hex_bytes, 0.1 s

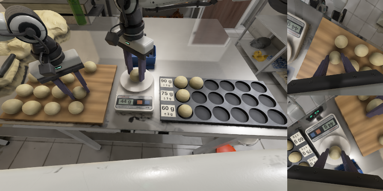R -32 354 345, 0 100 0, -76 0 66, 53. L -260 386 275, 0 100 0, -83 0 -56, 49. Base. Head -4 56. Camera 419, 0 83 56, 100 0 0

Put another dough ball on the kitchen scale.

7C77BA7CA80880181C9A98067F6787800800800A29800800800800800
